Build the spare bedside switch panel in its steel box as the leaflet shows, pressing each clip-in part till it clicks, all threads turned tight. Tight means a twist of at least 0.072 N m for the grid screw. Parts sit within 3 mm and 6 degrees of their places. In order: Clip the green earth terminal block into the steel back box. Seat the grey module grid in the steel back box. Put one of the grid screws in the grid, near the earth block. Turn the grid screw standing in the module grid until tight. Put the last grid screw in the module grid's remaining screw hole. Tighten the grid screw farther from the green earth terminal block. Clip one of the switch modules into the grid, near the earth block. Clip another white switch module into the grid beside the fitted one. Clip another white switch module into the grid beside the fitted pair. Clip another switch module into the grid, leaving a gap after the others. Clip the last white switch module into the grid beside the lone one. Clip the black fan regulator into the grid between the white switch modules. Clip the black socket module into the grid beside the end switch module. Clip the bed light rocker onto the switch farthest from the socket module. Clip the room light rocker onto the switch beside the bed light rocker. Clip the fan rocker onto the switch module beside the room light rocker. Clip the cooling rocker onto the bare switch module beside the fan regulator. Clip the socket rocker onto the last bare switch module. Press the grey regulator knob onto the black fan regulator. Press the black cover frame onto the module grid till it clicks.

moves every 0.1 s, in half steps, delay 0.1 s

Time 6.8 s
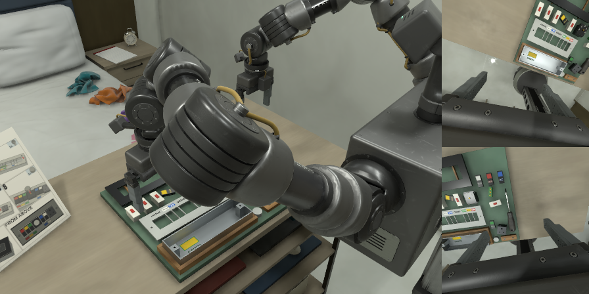C536 R523653506500600500570500571110e587558503 L469637397500600508565494576110e496563336

L487520450514492496500e513542434
L491526451514494496500e512550435
L493534452515496494500e508558436
L497540459515498494500e504564439
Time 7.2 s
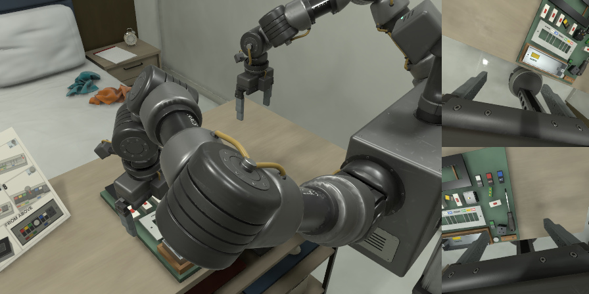C536 R523653506500600500570500571110e587559503 L466641387501598518561485578110e498571323

L502546468517500493500e502570444
L504554478519504493500e499578449
L508558490518508491500e493582458
L513562503518510491500e487588468
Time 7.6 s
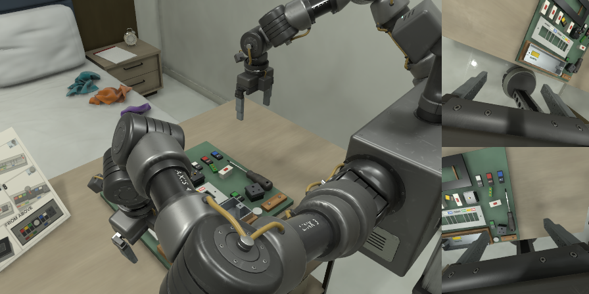C536 R523653506500600500570500571110e587558503 L467651381507595531561471574110e499586311

L517564516518514491500e480594478
L520564530518518491500e473594491
L522560542517522493500e466590505
L525556553515526496500e461584517
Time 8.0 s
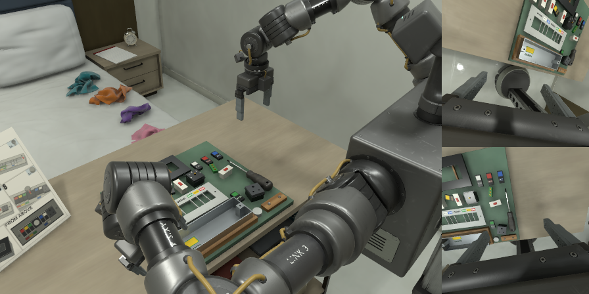C536 R523653506500600500570500571110e587559503 L470664385517589542566458563110e495604306

L530550565515530496500e456576528
L531546570514534498500e453566540
L534538574513536501500e449558551
Re501500502 L534532574509538504500e450546559
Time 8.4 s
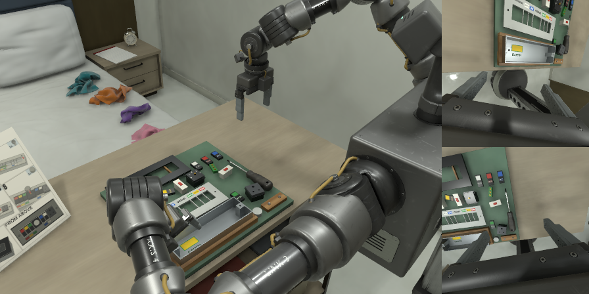C536 R523653506500600500570500571110e587559502 L475673397527585546575452545110e487620311

L535524576508540506500e448532568
L533518578507544511500e444516577
L534512572503544512500e447504582
L528508559502540514500e456492574
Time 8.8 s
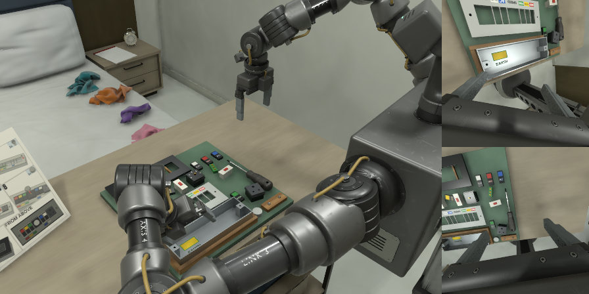C536 R523653506500600500570500571110e587559503 L482679413537584541587454516110e476627325

L524504552500540516500e460480575
L518500545497538519500e465468578
L512496538496536522500e470460572
L506494531494536522500e478448572
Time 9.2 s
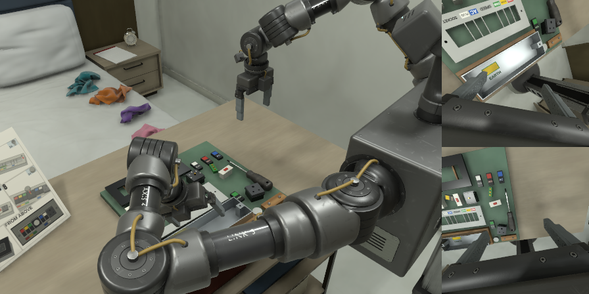C536 R523653506500600500570500571110e587559503 L487680423536588530593465492110e468623340

L500492523492532523500e485442566
L495490514492530523500e491442558
L490488509492528523500e495442551
L485486506490524523500e500436548
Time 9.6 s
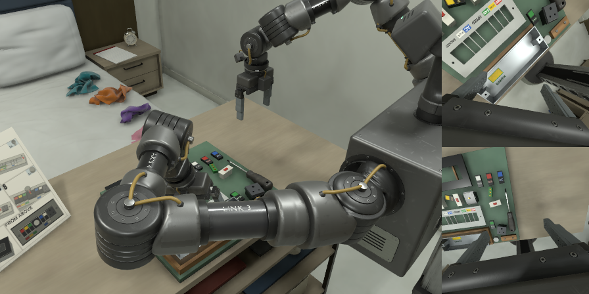C536 R523653507500600500570500571110e587559503 L486678428527595517593479472110e464613353

L482484503490520523500e505438542
L481482499489518522500e507442535
L481482497491516519500e508450529
L480484495493514519500e511452524
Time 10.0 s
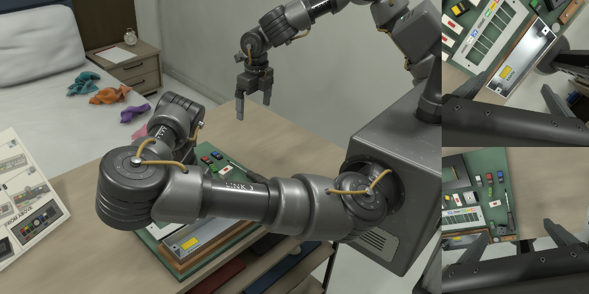C536 R523653507500600500570500571110e587559503 L483676428515598509591489461110e465601362

L481484493492510517500e511456520
L483486492493508514500e513462517
L486486495494506510500e510470514
L489490497496506507500e507478511
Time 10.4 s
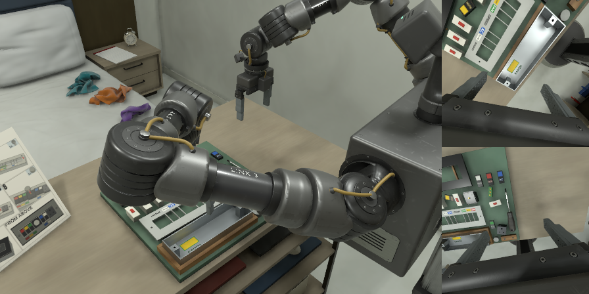C536 R523653506500600500570500571110e587559503 L479672427503600502588498453110e467592366

L493492498497504505500e506484509
L497496497497502505500
L499498498
hold
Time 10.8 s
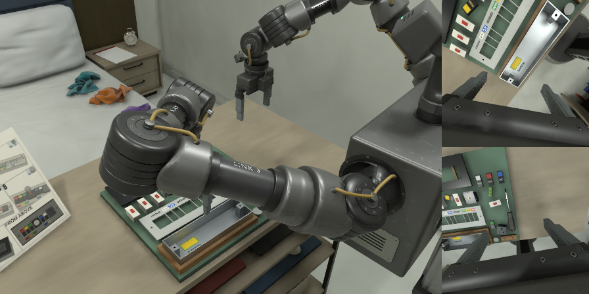C536 R523653506500600500570500571110e587559503 L478671426500600500587500451110e468588367

hold
R518500514500510500500 L504508524502518499460e504486524
R537500529500522500500 L511516549501538498460e506482552
R559500550500534500500 L517524580500562500460e504486586
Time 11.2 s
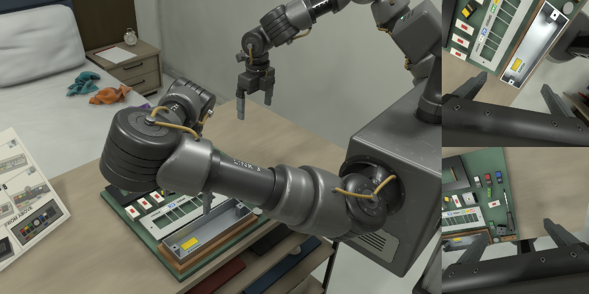C536 R525653508500600500573500568110e588558503 L478672428500600501583500445109e469587369

R573500565500542500500 L522528600500578500460e504500607
R584500573500548500500e572490568 L524532614500590500460e509506620
R590500573500552500500e581504586 L525536617500596500460e512518623
R585500568500550500500e581522594 L525538617502598501460
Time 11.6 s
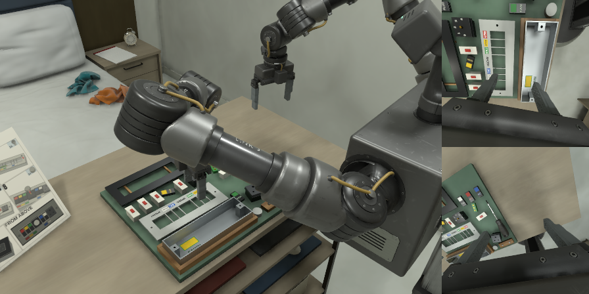C536 R540653521500600500590500543110e599556514 L482678449501600499542499409070e470586389

R577498564500546500500e574524584 L526538619502598499460
R561500550500536500500e557524559 L523538618502596499460
R542500534500524500500e540520541 L523538618502596499461
R523500515499512498500e518514522 L523540616502596501500
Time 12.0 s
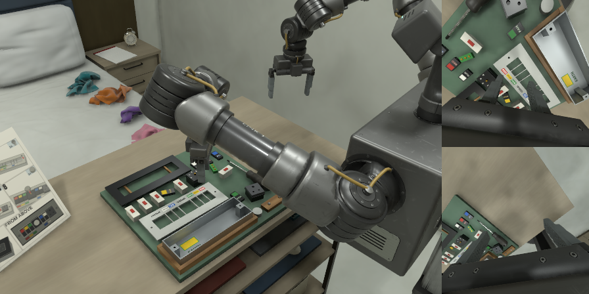C536 R553653532499600500598501517110e615560531 L486685470501600499483499401048e476590414

R505498505 L523540616502594501500
L521542610502590501500
L521542600502582499500
L516536576502564501500e549544566
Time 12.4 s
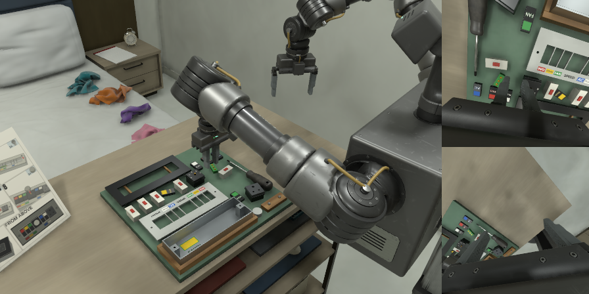C536 R556653534500600500599500512110e617562534 L491693493501600499426500432024e488596437

L510530551502542501500e528546542
L502516524502520501500
L500506506502506499500
hold
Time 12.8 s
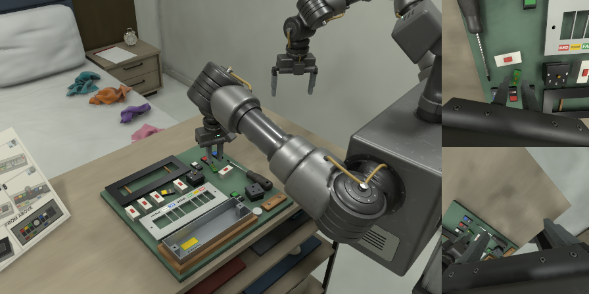C536 R556653534500600500599500512110e617562534 L493699505500600500408500460024e496604447

hold
L500498500
hold
L498502501
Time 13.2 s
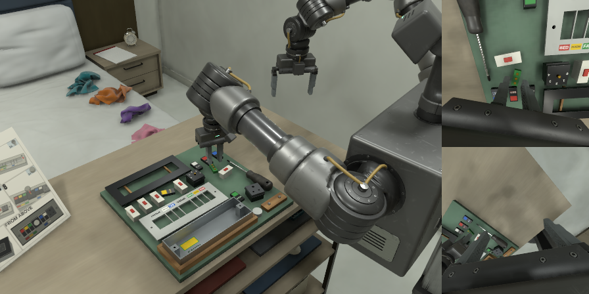C536 R556653534500600500599500512110e617562534 L493699504500600500408501460024e495604447

L497518503
L495534505500502500500
L495542503
L497538503
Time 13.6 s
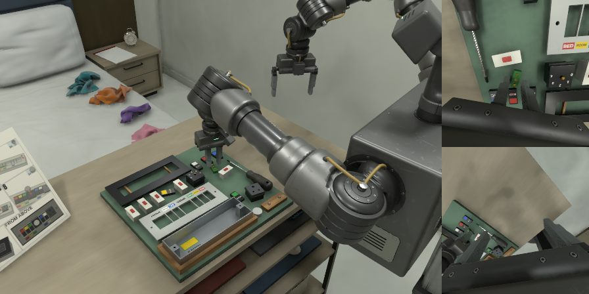C536 R556653534500600500599500512110e617562534 L493703505501600500408501460024e496606447

L500522500
hold
hold
hold
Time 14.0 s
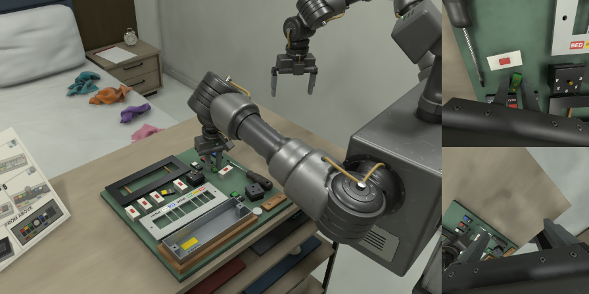C536 R556653534500600500599500512110e617562534 L492708505501600500408501461024e496610448

hold
L500500500500500500476
hold
L500500500
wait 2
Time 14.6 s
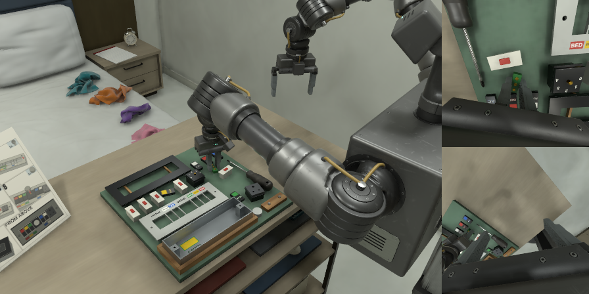C536 R556653534500600500599500512110e617562534 L492708505500600500408501461015e496610448

hold
L498488492500504500500
L497468480500508500500
L491450453500520500500
L486444417498536501500
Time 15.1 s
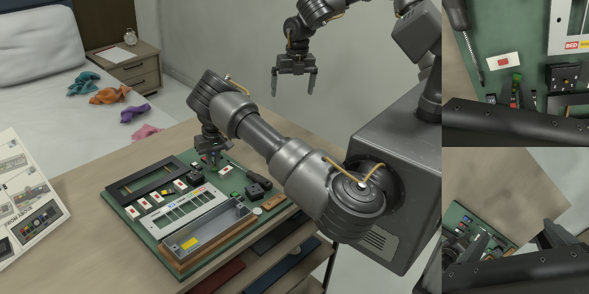C536 R556653534500600500599500512110e617562534 L492705504500600500407500463015e494607447

L481446391500548500500
L478450378500554500500e437440395
L478458371498556499500e434460385
L478464369498558499500e442470383
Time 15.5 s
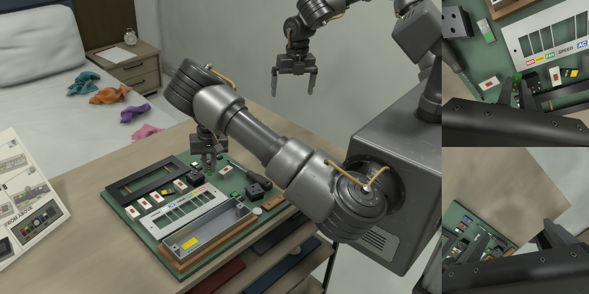C536 R556653534500600500599500512110e617562534 L489694484499600501400500492015e483594429

L478470369498558499500e449476379
L476476366498560501500e454486374
L478484365498560501500e460496372
L476494366499560498500e462514365
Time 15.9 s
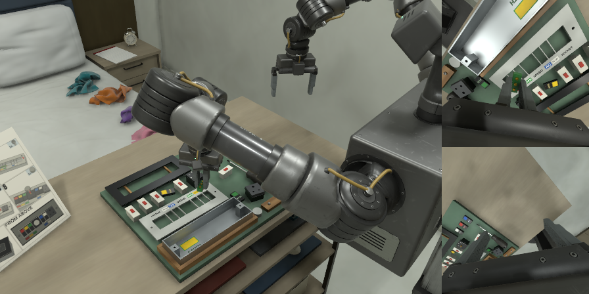C536 R556653534500600500599500512110e617562534 L484688458500600500405499532015e472589405

L478508371498556499500e468528372
L478526380498554501500e477534382
L483542407498542501500
L491548442498526501500
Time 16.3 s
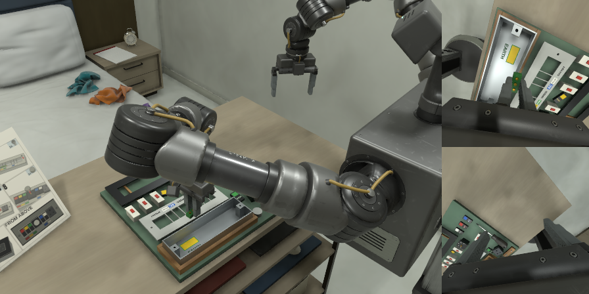C536 R556653534500600500599500512110e617562534 L480689433500600501425499567015e466593379

L497540474e489536482
L500520494500504500500
hold
L500498500500500500500
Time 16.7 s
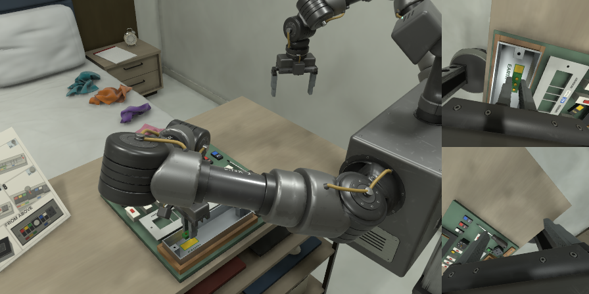C536 R556653534500600500599500512110e617562534 L479697425500600500434500575015e464600372

hold
L500500500
L497500505
L494504508
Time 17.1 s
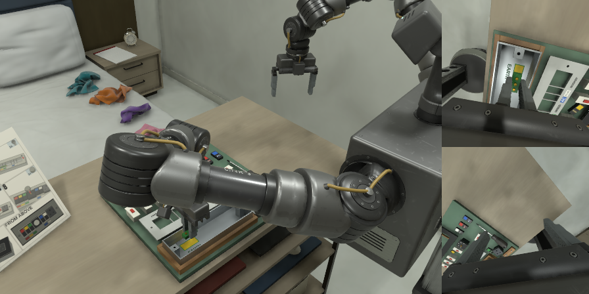C536 R556653534500600500599500512110e617562534 L479696425500600500434500575015e464600372

L495518505
L498534501
L500542500e491536505
L500542500e490546501
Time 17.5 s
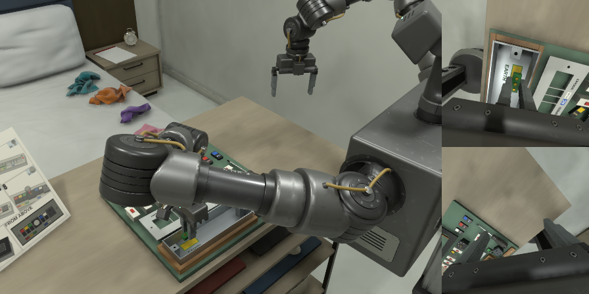C536 R556653534500600500599500512110e617562534 L478700426500600500434500575015e463602374

L500532500
L500522500
L500516500
L500518500
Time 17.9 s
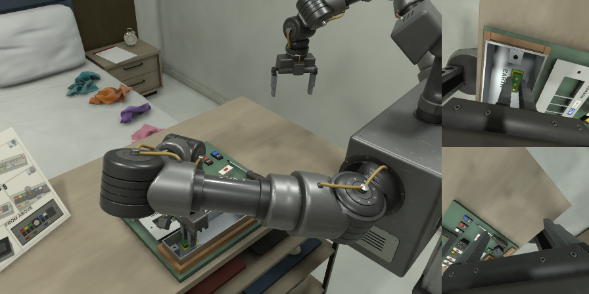C536 R556653534500600500599500512110e617562534 L478706426500600500434500575015e462609375

L500520500
L500516500
L500508500
L500502500
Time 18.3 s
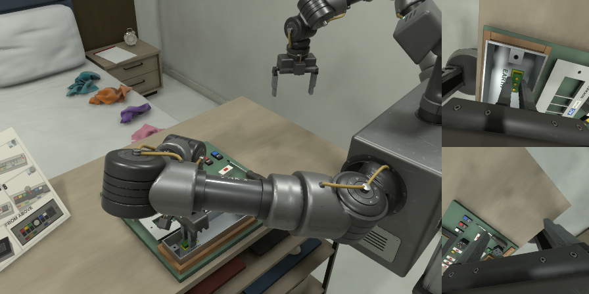C536 R556653534500600500599500512110e617562534 L478707426500600500434500575015e462609375

R498500501 L500500500
hold
hold
L500500500500500500510
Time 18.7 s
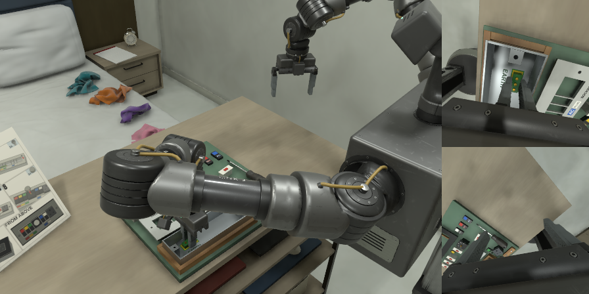C536 R556653534500600500599500512110e617562534 L478707426500600500434500575015e462609374

L500500500500500500505
hold
hold
hold
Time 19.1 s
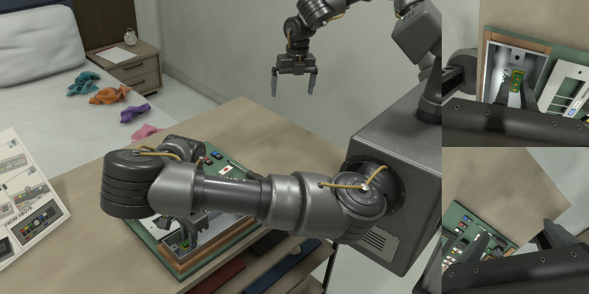C536 R556653534500600500599500512110e617562534 L478707426500600500434500575020e462609374

hold
L500486500
L500460500
L500432500500496500500
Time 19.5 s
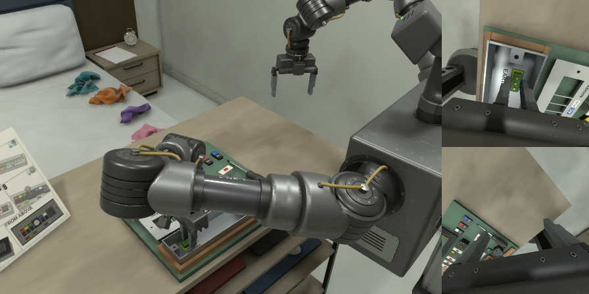C536 R556653534500600500599500512110e617562534 L478705426500600500434500575020e462609374

L502412501500490500500
L500418508500466500500
L500444516500432500500e510462508
L497472521499406498500e507476519
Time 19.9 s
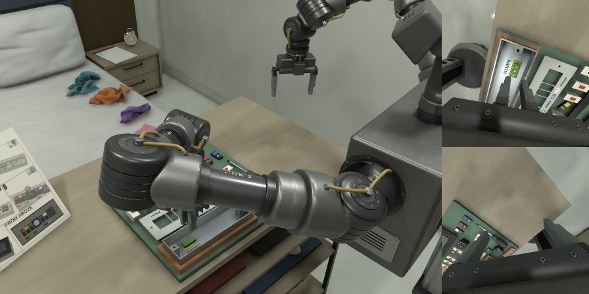C536 R556653534500600500599500512110e617562534 L478689427500600501423499564020e464600371

L496488524498394499500
L498498525500392500500
L498502525500392500500
L500502525500392500500
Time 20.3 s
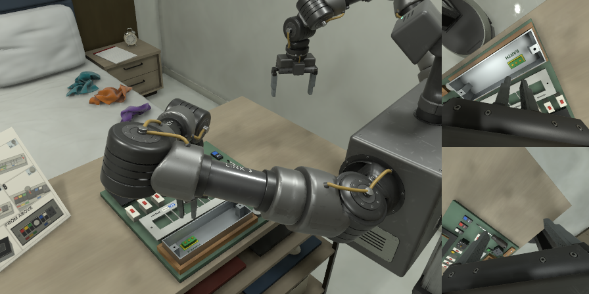C536 R556653534500600500599500512110e617562534 L478687432500600500400500496020e465597375

L498504525500390500500e498504525
L498506525500392500500e503492528
L498508525500392500500e506484529
L498508525500392500500e505490528
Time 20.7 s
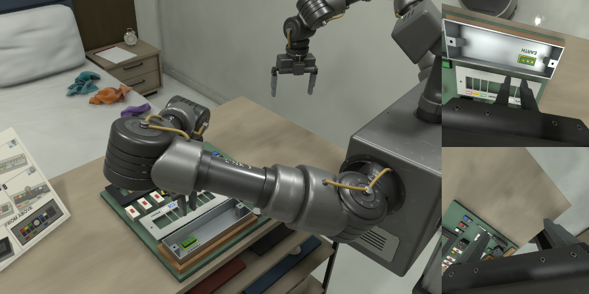C536 R556653534500600500599500512110e617562534 L477688436500600500424500436020e465598380

L498508525500392500500
L498510523500392500500
L498510523500394500500
L498512523500392500500
